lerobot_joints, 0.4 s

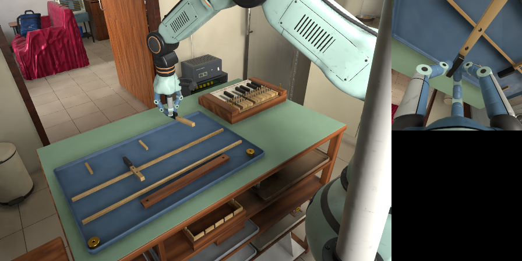R joints -14 45 74 -4 51 -81, 604 148 941, 7 -1 -100, -14 99 -2, 6, tips 0 -17 147, 6 5 144, -6 5 144. Torso joints 305. Base. Camera -159 542 1415, 70 -46 -55, -57 -82 -5
{"j1.pos": -14.3, "j2.pos": 45.4, "j3.pos": 74.1, "j4.pos": -4.1, "j5.pos": 51.1, "j6.pos": -81.3, "grip.pos": 4, "thumb_x.pos": 0.0, "thumb_y.pos": -16.9, "thumb_z.pos": 146.6, "index_x.pos": 6.2, "index_y.pos": 5.3, "index_z.pos": 144.4, "middle_x.pos": -6.4, "middle_y.pos": 5.4, "middle_z.pos": 143.9, "t1.pos": 304.6, "forward.pos": 0.0, "left.pos": 0.0, "turn_left.pos": 0.0}

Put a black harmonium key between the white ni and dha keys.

{"j1.pos": -3.9, "j2.pos": 44.7, "j3.pos": 75.2, "j4.pos": -3.6, "j5.pos": 48.4, "j6.pos": -88.5, "grip.pos": 0, "thumb_x.pos": 0.0, "thumb_y.pos": -1.6, "thumb_z.pos": 139.4, "index_x.pos": 1.2, "index_y.pos": -7.9, "index_z.pos": 138.4, "middle_x.pos": -1.9, "middle_y.pos": -5.5, "middle_z.pos": 139.4, "t1.pos": 304.6, "forward.pos": 0.0, "left.pos": 0.0, "turn_left.pos": 0.0}
